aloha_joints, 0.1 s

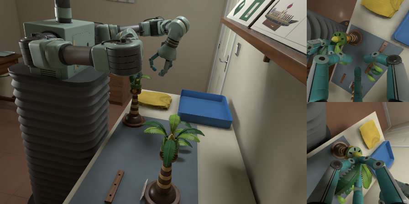R joints 98 20 -87 131 -116 68 -112, 333 94 292, 4 58 -82, 87 39 31, 1, tips 0 -8 146, 9 5 147, -7 4 146. L joints 101 25 -87 92 -116 136 74, 446 116 316, -29 6 -96, 57 81 -12, 30, tips 0 23 133, 20 -11 132, -20 -12 133. Torso joints 431. Base. Camera 571 -909 648, -12 89 -43, 98 18 10
[1.763, 0.436, -1.514, 1.603, -2.028, 2.373, 1.289, 0.21, 0.000, 0.023, 0.133, 0.020, -0.011, 0.132, -0.020, -0.012, 0.133, 1.707, 0.347, -1.523, 2.282, -2.031, 1.184, -1.952, 0.01, 0.000, -0.008, 0.146, 0.009, 0.005, 0.147, -0.007, 0.004, 0.146, 0.431, 0.000, 0.000, 0.000]

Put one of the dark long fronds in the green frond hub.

[1.763, 0.436, -1.513, 1.604, -2.028, 2.372, 1.289, 0.21, 0.000, 0.023, 0.133, 0.020, -0.012, 0.132, -0.020, -0.011, 0.133, 1.679, 0.372, -1.510, 2.290, -2.031, 1.164, -1.939, 0.00, 0.000, -0.007, 0.145, 0.002, 0.003, 0.144, -0.001, 0.004, 0.143, 0.431, 0.000, 0.000, 0.000]
